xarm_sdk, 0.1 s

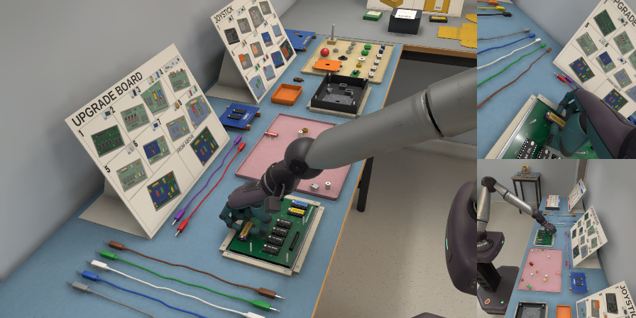R 550 212 13, 0 0 -100, 100 1 0, 11, tips 18 29 107, 18 64 108, 7 45 65, -10 42 58, -22 41 53. Base. Camera 276 859 693, 33 -75 -57, -92 -39 -3
arm.set_servo_cartesian([549.8, 212.0, 13.2, -179.8, -0.2, 90.6])
arm.set_gripper_position(96)
arm.move_thumb(17.9, 28.8, 106.9)
arm.move_index(17.8, 64.4, 108.2)
arm.move_middle(6.6, 44.8, 65.4)
arm.move_ring(-9.7, 42.3, 57.9)
arm.move_little(-21.8, 40.8, 52.6)
base.move(0.0, 0.0, 0.0)

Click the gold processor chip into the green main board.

arm.set_servo_cartesian([549.7, 212.6, 15.8, -179.8, -0.2, 90.6])
arm.set_gripper_position(86)
arm.move_thumb(17.9, 28.9, 106.7)
arm.move_index(17.8, 64.8, 108.1)
arm.move_middle(6.6, 43.3, 71.9)
arm.move_ring(-9.8, 40.3, 64.1)
arm.move_little(-20.7, 38.8, 55.8)
